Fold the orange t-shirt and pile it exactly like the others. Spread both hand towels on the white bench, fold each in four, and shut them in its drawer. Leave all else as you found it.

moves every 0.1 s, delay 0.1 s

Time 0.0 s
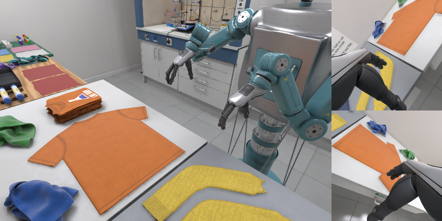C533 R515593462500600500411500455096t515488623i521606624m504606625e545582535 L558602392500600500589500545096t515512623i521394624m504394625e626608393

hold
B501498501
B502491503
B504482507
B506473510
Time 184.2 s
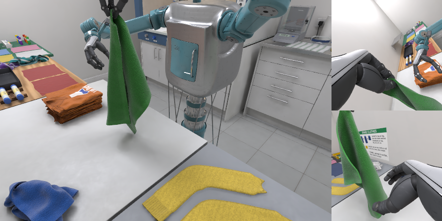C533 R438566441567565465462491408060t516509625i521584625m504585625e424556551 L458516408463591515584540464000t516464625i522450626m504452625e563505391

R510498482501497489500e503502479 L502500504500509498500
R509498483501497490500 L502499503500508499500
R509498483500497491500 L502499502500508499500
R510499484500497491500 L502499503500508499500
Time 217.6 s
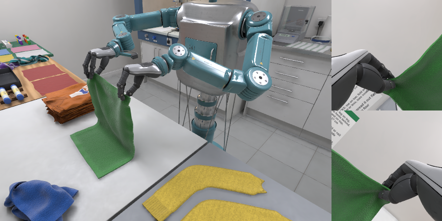C533 R425575429462579452451438438000t514536625i521550625m504549626e438545538 L464575388450579465565561545000t514464625i522451625m504451626e572573404

R517524515e499509509 L516524515e516511502
R516524515501499499500e500509508 L516524516501501498500
R516524516501499499500 L516524516
R516523516501500499500 L516523515501500499500
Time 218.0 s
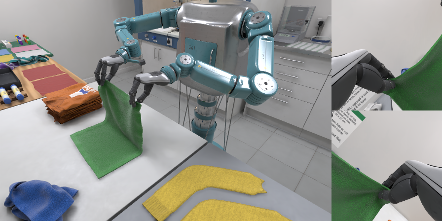C533 R432585435463580453451440437000t514536625i521550625m504549626e438549542 L471585395451580466566560545000t514464625i522451625m504451626e580578405

R516524515502500499500 L516524515501500499500
R516524515502499499500 L516524515501501498500
R516523516 L516524516
R516523516501499499500e502510507 L516523515501501499500
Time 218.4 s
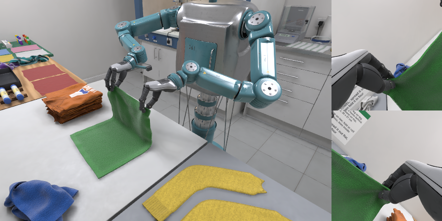C533 R439595442465582454451442435000t514536625i521550625m504549626e439555545 L478595401452581467568558546000t514464625i522451625m504451626e586584408

R516522515 L516522515501501499500
R515522514501500499500 L516522515
R515522514501499499500 L515522515501500498500
R515522515501499499500 L515521515501501498500e514505506
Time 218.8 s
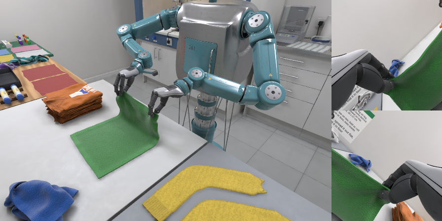C533 R446605448466582455450443434000t514536625i521550625m504549626e440560548 L485605408453582469569557545000t514464625i522451625m504451626e593588411

R515521515501499499500 L515521514e514504505
R515521514501499499500 L515521513501501499500
R514521513502499499500 L514521513501501499500
R514520513e504509503 L513520513501501499500
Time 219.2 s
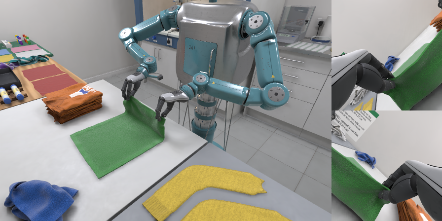C533 R452614454468584455451445432000t514536625i521550625m504549626e441565551 L491614413454584470570555545000t514464625i522451625m504451626e599591414

R514519513501499500500e504508503 L514519514
R514518513501499499500e504509505 L514519514500501499500
R514517513501499499500e504510505 L514518513500501499500
R514517514501499499500e505510505 L514516513501501499500
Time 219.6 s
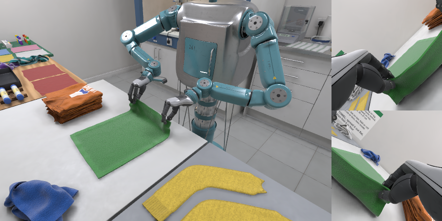C533 R458621460469585456451447431000t514536625i521550625m504549626e443569553 L497622419455584471572554545000t514464625i522451625m504451626e605593418

R514516513e505509505 L514515513501501499500
R514515514501500499500e505509504 L514515514501501498500
R514515514502500499500 L514515514501500498500
R515514514502500499500 L515514513501500498500
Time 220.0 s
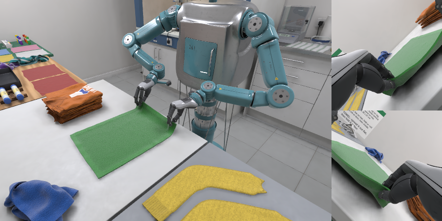C533 R464628466471586457451448430000t514536625i521550625m504549626e445573555 L503628425456586473573552544000t514464625i522451625m504451626e610595421

R514512513502500499500 L514512513
R509507508 L509508509501500499500
hold
R500501500
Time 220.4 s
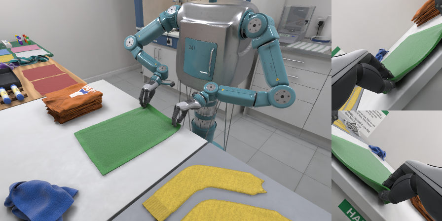C533 R469632470471587459451450429000t514536625i521550625m504549626e447577557 L508632429457587474574550545000t514464625i522451625m504451626e614596424

hold
hold
hold
R501497501501500499500t502512497i500494498m500498498 L501498501501500499500t502488496i499507497m500502498
R502495502503500498500t501500499i500506501m500509500 L502495502502500497500t501499499i500494501m500491500
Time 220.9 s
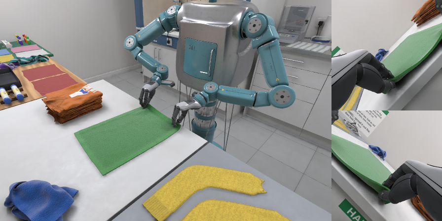C533 R469632470472587459451450429000t514536625i521550625m504549626e447577557 L507632429458587474574550545000t514464625i522451625m504451626e614596424

R503495502504500497500t501488500i500519501m500519500 L503495502502500496500t501512499i500481501m500484500
R504496503504500497500t501483500i500523500m500522500 L503496503502500496500t501517499i500477500m501480500
R504496504504500497500t500484499i500520498m500517499 L504496504503500496500t500517500i499480499m501485500
R505496505505499497500t500491499 L505496505503500495500t500509500i499490499m500489500
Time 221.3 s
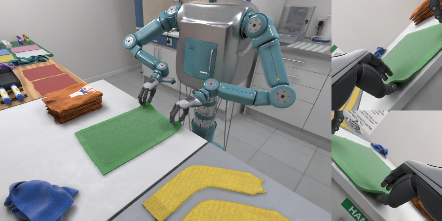C533 R471630471475590464449456426028t515525625i521567626m504569626e447575557 L509631431462590477577544547027t515475624i522432626m504434625e613595423

R505496506505499497500 L506495506503501495500t500503500
R505495507505498497500t500499500i500501500e495491501 L507495506503502494500
R504494507506498496500 L508495504504502494500
R503494506506497496500 L507494502504502493500
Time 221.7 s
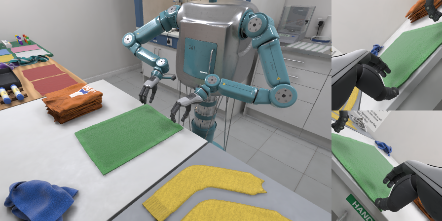C533 R473629474480593470448464422040t515519624i521575625m504574625e445573557 L512629433469593482581536547040t515481624i521426625m504426625e613594421

R501493503507497496500 L504494499504503493500
R498493501508497496500 L500493498504503492500
R496493499508497495500 L498493496504503492500
R494494497508497495500 L497493495504503492500
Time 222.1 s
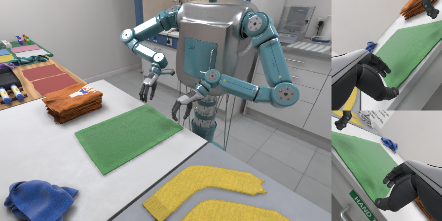C533 R473626476487597480450476417040t515519624i521574625m504574625e443568558 L514626433479597488586524546040t515481624i521426625m504426625e611591417

R493494496507497496500 L496494494504503492500e487490486
R493493495507498496500 L495494493504502493500
R492494495506498496500 L494494492503502493500
R492494494506498497500 L493494492503502494500
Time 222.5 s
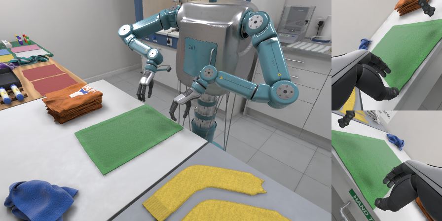C533 R471623475494599490452488413040t515519624i521574625m504574625e440562557 L512624430489599494589512543040t515481624i521426625m504426625e606588412

R491495493505498497500 L492494492503502495500
R491495492505498497500 L492495491503502495500
R491496492505498498500e496487492 L492496491502502495500
R492496493504498498500 L493496492502502496500
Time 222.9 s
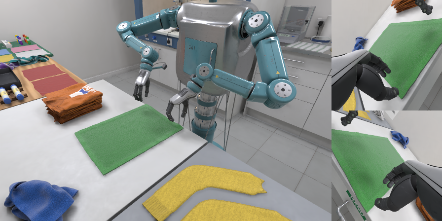C533 R467621472498600497454497411040t515519624i521574625m504574625e439557555 L509621427497600499591503541040t515481624i521426625m504426625e600585409

R495497496 L495497495
R498498498
hold
R500500500
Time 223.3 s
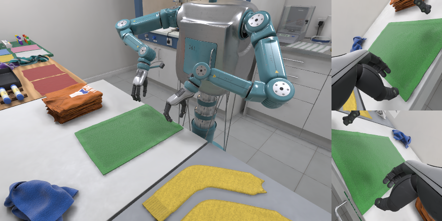C533 R465620471500600500455500411040t515519624i521574625m504574625e438554553 L508620425500600500592500539040t515481624i521426625m504426625e598584407

hold
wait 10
R501504501500501500500 L500503499500499500500
R502508501500502500500 L500508498
R502512502500503500500 L500512498500499500500
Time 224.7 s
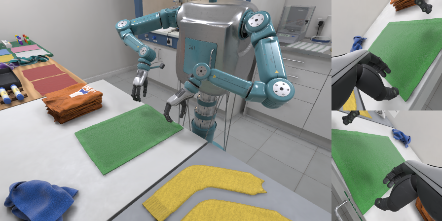C533 R466621471500600500454500411040t515519624i521574625m504574625e438554553 L508621425500600500592500540040t515481624i521426625m504426625e598584408

R503514502500504500500 L499514497500498500500
R503516503500505500500 L499516497500498500500
R502518502500506500500 L500518497500498500500
R501518501500505500500 L500517499500498500500
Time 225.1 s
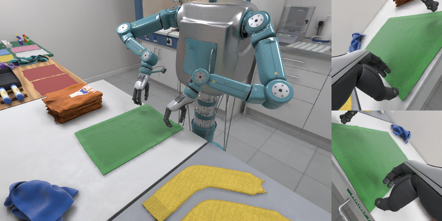C533 R467628472500600500449500414040t515519624i521574625m504574625e439559552 L507628424500600500591500542040t515481624i521426625m504426625e599586409

R501516501500504500500e503508495 L500516499500498500500
R500512501 L500513500
R500509500500501500500 L500510500
R501506500
